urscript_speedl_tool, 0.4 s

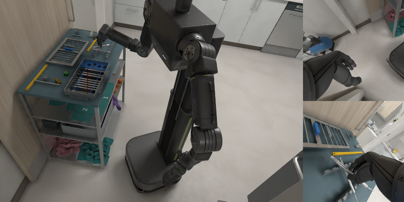R -279 873 1370, -2 100 6, -44 -6 90, 7, tips 13 29 105, 20 48 106, 5 49 105, -8 35 51, -18 34 46. L 227 1091 485, 24 97 10, 90 -26 36, 30, tips 13 -18 105, 18 -61 105, 3 -60 105, -10 -61 102, -23 -62 92. Base. Camera 1807, 8 72 69, 99 -11 0

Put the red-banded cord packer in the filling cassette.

speedl(in_tool([0.080, -0.107, -0.005, 0.01, 0.07, -1.45]), a=5) # right
rq_move(255) # right
set_thumb([0.000, 0.000, 0.000]) # right
set_index([0.000, 0.000, 0.000]) # right
set_middle([0.000, 0.000, 0.000]) # right
set_ring([0.000, 0.000, 0.000]) # right
set_little([0.000, 0.000, 0.000]) # right
speedl(in_tool([0.000, 0.001, 0.000, 0.00, 0.00, 0.00]), a=5) # left
rq_move(161) # left
set_thumb([0.000, 0.000, 0.000]) # left
set_index([0.000, 0.000, 0.000]) # left
set_middle([0.000, 0.000, 0.000]) # left
set_ring([0.000, 0.000, 0.000]) # left
set_little([0.000, 0.000, 0.000]) # left
set_base([0.000, 0.000, 0.000])
